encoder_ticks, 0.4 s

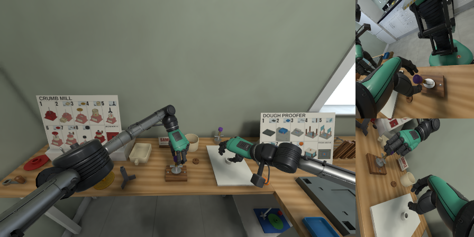R joints 27 81 -42 127 48 -29 11, 464 -226 172, 38 -1 -93, 69 67 28, 29, tips 15 25 124, 24 69 125, 7 69 126, -9 40 66, -21 39 59. L joints 72 5 -67 47 95 -102 -107, 485 -3 135, 0 0 -100, 85 53 0, 36, tips 15 -21 125, 24 -72 126, 6 -72 125, -10 -41 62, -21 -39 57. Torso joints 318. Base. Camera 116 -2 595, 84 -1 -54, -1 -100 0
2356,2966,1570,3489,2595,1717,2178,29,15,25,124,24,69,125,7,69,126,-9,40,66,-21,39,59,2867,2104,1290,2578,3133,886,831,36,15,-21,125,24,-72,126,6,-72,125,-10,-41,62,-21,-39,57,318,0,0,2048

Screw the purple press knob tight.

2355,2967,1570,3490,2595,1718,2179,29,15,24,124,24,68,125,7,70,126,-10,40,65,-22,40,59,2784,2268,1331,2848,3112,1110,1243,36,15,-22,125,24,-72,126,6,-72,125,-10,-41,66,-21,-39,59,318,0,0,2048
